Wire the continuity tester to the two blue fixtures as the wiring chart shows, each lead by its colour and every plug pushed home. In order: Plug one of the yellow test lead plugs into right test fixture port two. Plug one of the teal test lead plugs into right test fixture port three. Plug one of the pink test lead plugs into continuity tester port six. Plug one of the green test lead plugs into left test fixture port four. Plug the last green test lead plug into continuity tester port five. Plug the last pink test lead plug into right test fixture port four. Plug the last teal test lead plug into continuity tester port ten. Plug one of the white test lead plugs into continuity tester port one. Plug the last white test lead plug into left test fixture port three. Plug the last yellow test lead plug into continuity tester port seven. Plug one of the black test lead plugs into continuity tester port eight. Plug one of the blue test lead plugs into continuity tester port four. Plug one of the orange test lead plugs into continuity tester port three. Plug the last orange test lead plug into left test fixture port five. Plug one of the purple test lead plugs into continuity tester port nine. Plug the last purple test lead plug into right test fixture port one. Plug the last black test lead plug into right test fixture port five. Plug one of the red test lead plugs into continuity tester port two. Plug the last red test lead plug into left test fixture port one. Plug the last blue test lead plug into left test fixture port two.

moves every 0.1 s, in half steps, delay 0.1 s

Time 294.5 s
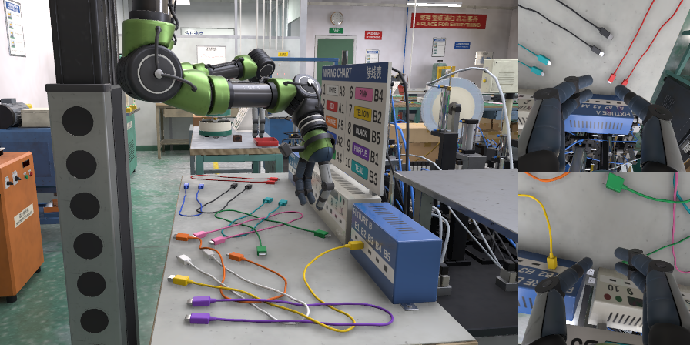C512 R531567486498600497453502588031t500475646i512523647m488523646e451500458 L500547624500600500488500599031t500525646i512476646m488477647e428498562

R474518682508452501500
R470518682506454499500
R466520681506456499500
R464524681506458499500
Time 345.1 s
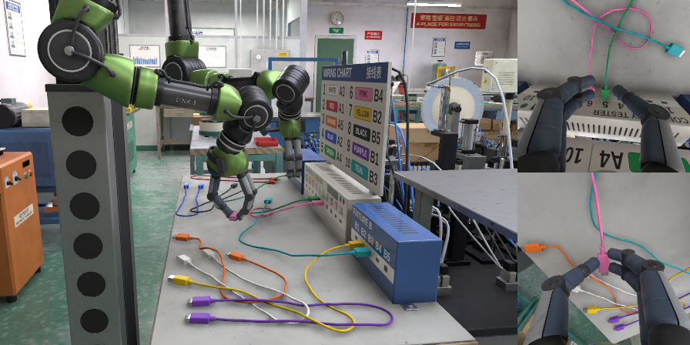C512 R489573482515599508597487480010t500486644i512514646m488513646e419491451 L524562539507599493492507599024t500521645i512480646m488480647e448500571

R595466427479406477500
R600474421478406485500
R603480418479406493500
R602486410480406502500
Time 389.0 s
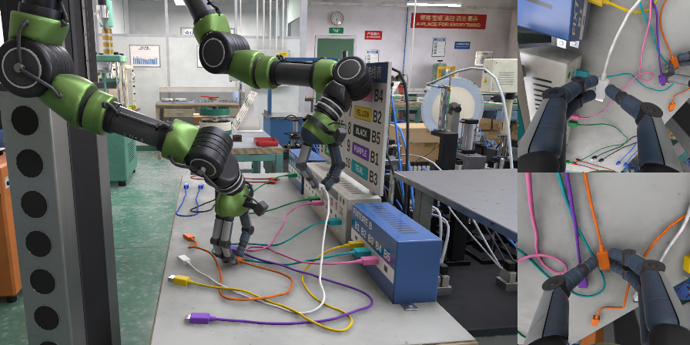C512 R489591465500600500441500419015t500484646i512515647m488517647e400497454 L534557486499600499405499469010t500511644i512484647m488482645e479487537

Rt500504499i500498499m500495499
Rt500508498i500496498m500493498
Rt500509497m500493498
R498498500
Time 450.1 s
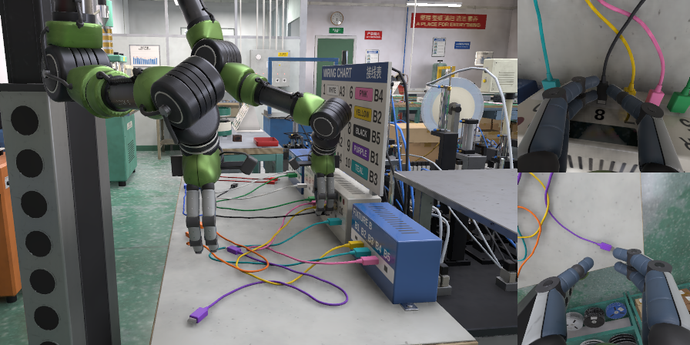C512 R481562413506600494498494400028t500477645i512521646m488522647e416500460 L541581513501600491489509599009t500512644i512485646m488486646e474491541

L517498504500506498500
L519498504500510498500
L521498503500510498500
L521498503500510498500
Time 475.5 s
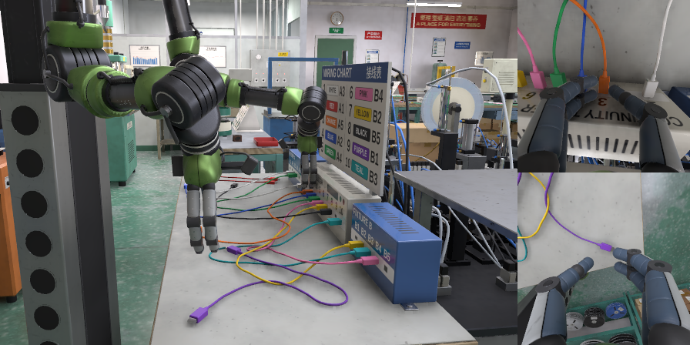C512 R481562413506600494498494400028t500477645i512521646m488522647e416500460 L536575560501600493492507599015t500515644i512483646m488484646e454499560

L453456480499488496500t500502501i500499500
L428460461499472492500t500503501
L403464443499456490500t500503501m500499500
L383476423492446489500t500502501
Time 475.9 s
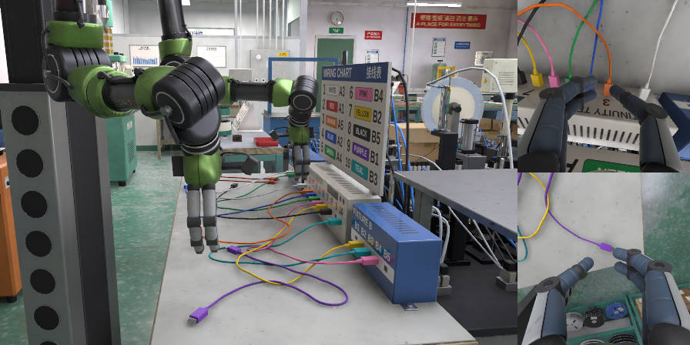C512 R481562413506600494498494400028t500477645i512521646m488522647e416500460 L528568556504600493483508598017t500517645i512482646m488483646e447500561

L370492409486444488500
L365510399482444488500
L367528395479442491500
L368542393478438499500
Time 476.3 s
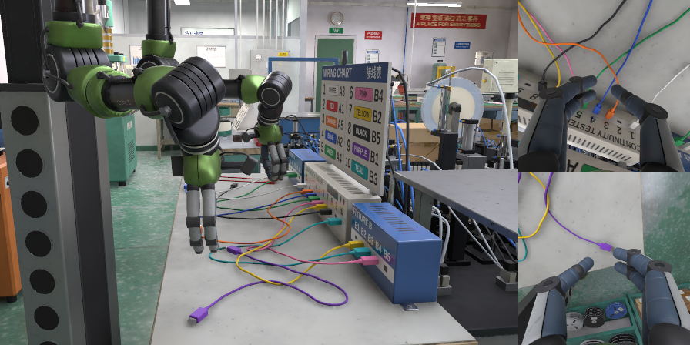C512 R481562413506600494498494400028t500477645i512521646m488522647e416500460 L506568539516598488452518586019t500519645i512482646m488482646e428500567

L371550394479432507500
L369548399484426516500
L370542405489420524500
L376530408494414529500
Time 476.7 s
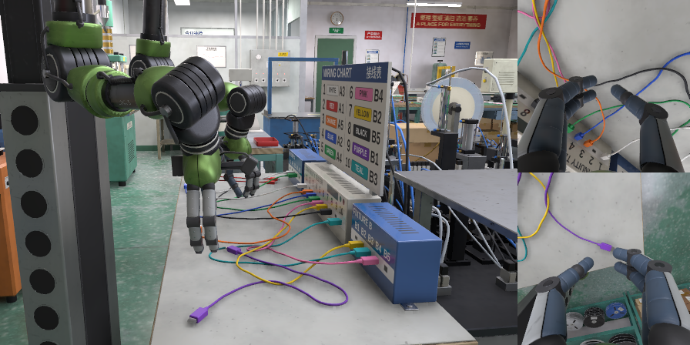C512 R481562413506600494498494400028t500477645i512521646m488522647e416500460 L489574524517597486426522564019t500519645i512482646m488482646e425499572

L383520413498410533500
L400512419506412531500
L416510429512418529500
L438518444513436522500
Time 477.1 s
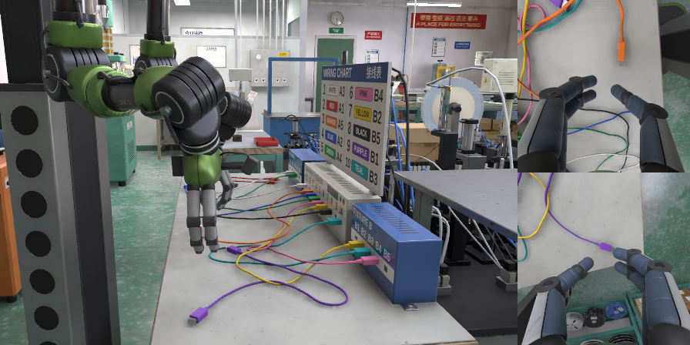C512 R481562413506600494498494400028t500477645i512521646m488522647e416500460 L471578511508599493403510522019t500519645i512482646m488482646e428499574

L452526460512452516500
L470524476
L484514488505484505500
hold
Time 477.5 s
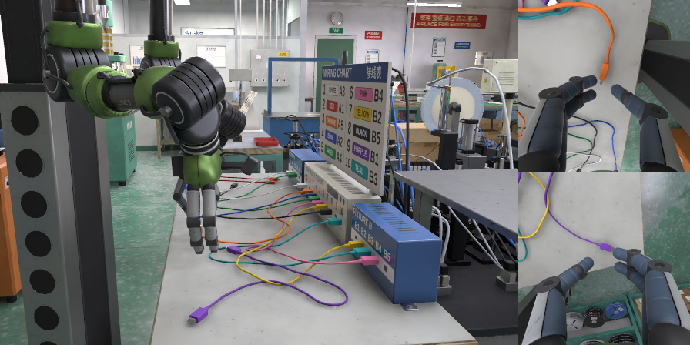C512 R481562413506600494498494400028t500477645i512521646m488522647e416500460 L464581505501600501400501497019t500519645i512482646m488482646e432500571

hold
hold
hold
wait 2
L506514487498522500500
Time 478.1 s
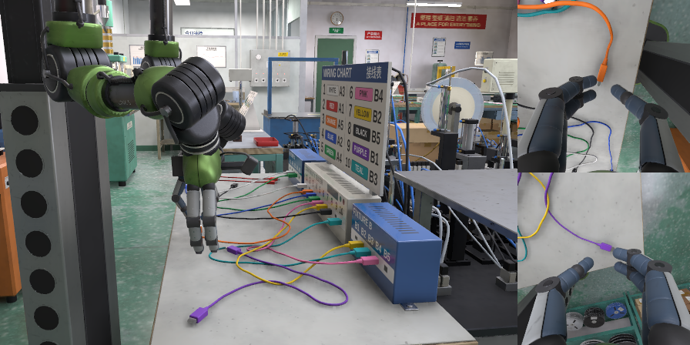C512 R481562413506600494498494400028t500477645i512521646m488522647e416500460 L464582504500600501400500495019t500519645i512482646m488482646e432500570

L513530476498538500500
L513538478500536500500
L508536487
L503530495500510500500
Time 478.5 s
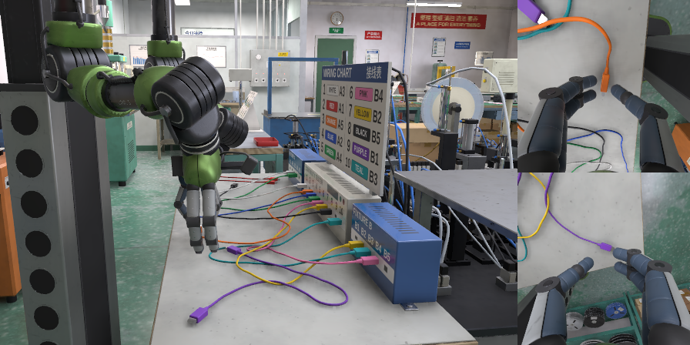C512 R481562413506600494498494400028t500477645i512521646m488522647e416500460 L466587501500600501401500512019t500519645i512482646m488482646e437500564

L502522498
L506514499
L512508500
L518504500
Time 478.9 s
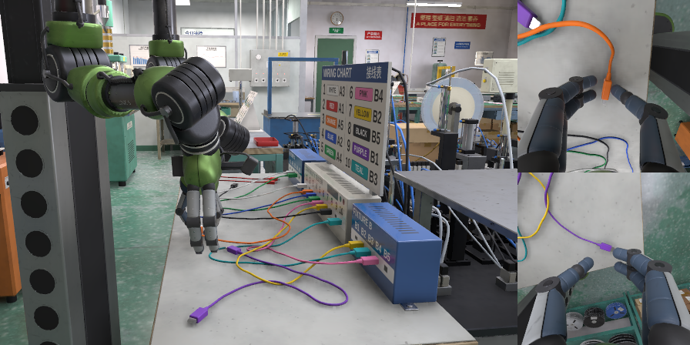C512 R481562413506600494498494400028t500477645i512521646m488522647e416500460 L466590501500600501401500514020t500519645i512482646m488482646e438500563

L520502499
L516502498
L512502498
hold
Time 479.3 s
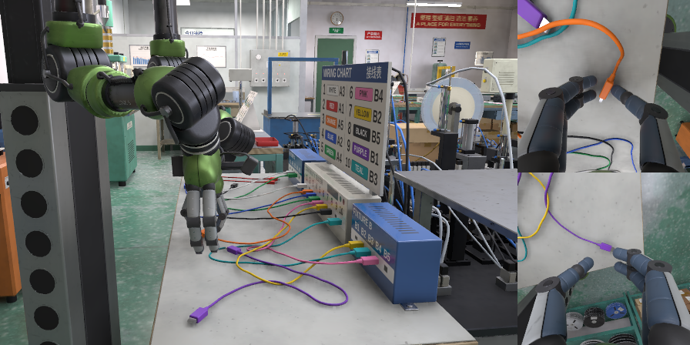C512 R481562413506600494498494400028t500477645i512521646m488522647e416500460 L470590500500600501401500514020t500519645i512482646m488482646e439500561

hold
hold
hold
hold
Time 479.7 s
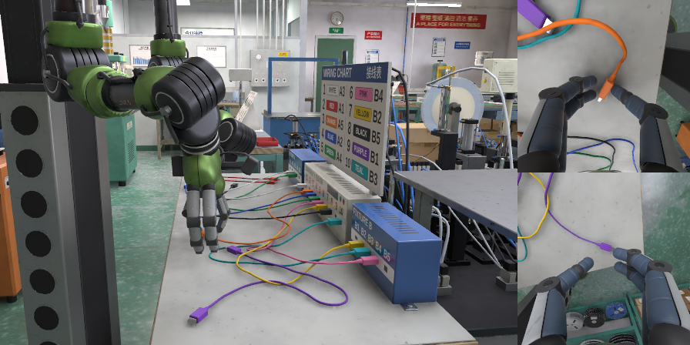C512 R481562413506600494498494400028t500477645i512521646m488522647e416500460 L470590500500600501401500514020t500519645i512482646m488482646e440500560

L498500500t500495500i500504500m500504500
L496502499
Lt500495500i500504500
Lt500495500i500504500m500504500
Lt500495500i500504500m500504500
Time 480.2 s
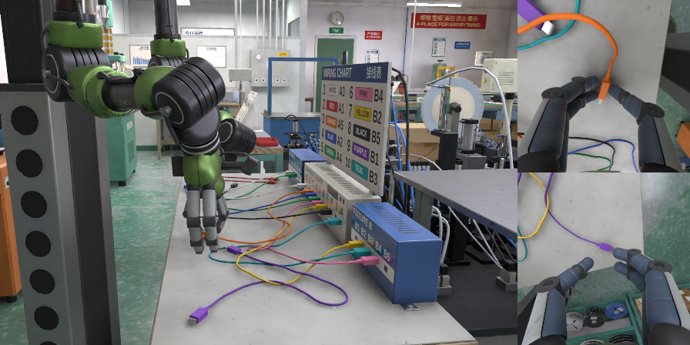C512 R481562413506600494498494400028t500477645i512521646m488522647e416500460 L470591500500600501401500514012t500515646i512486646m488485646e440500560

Lt500499500i500504500m500504500
Lt500498499i500501500m500501500
Lt500488494i500508496m500508496
Lt500477487i500516492m500516492
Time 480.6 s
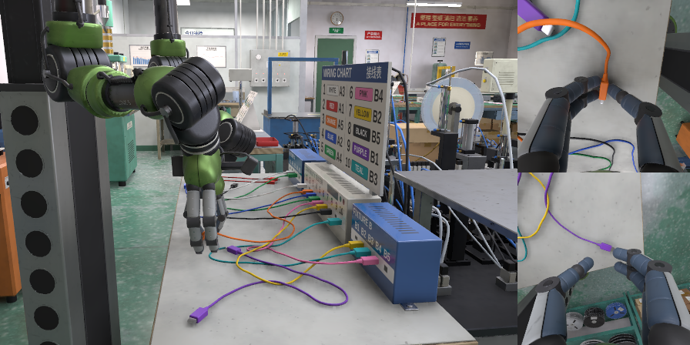C512 R481562413506600494498494400028t500477645i512521646m488522647e416500460 L470591500500600500401500514008t500513646i512488647m488487647e440500560

Lt500471483i500522489m500522489
Lt500473484
Li500522489
hold
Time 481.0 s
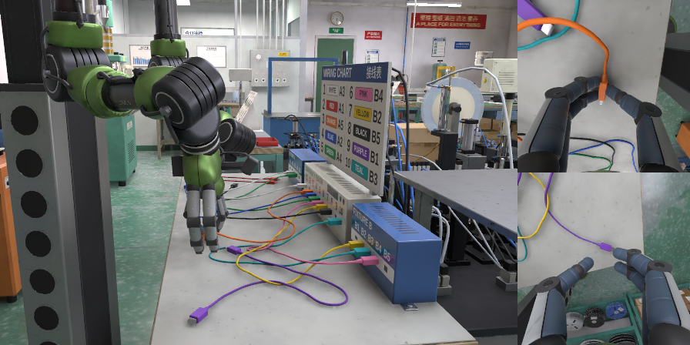C512 R481562413506600494498494400028t500477645i512521646m488522647e416500460 L470591500500600501401500514004t500510644i512488646m488488646e440500560

L494494501500492500500
L492490499500478502500
L486488498500456518500
L483486496497436537500
L479488495491422552500
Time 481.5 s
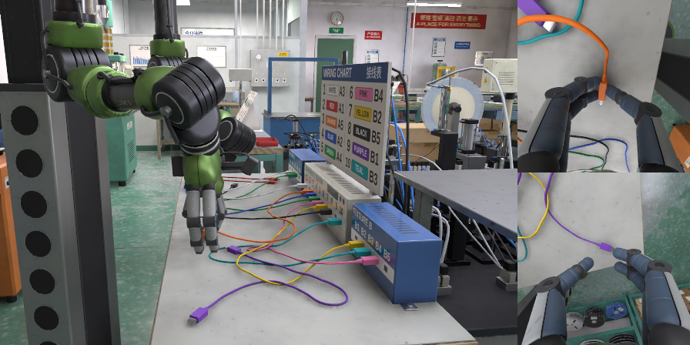C512 R481562413506600494498494400028t500477645i512521646m488522647e416500460 L468589500495600500400495499004t500510644i512489646m488488646e439500561

L479492493486416558500
L477494491478414560500
L476496489471414556500
L478496487465412551500
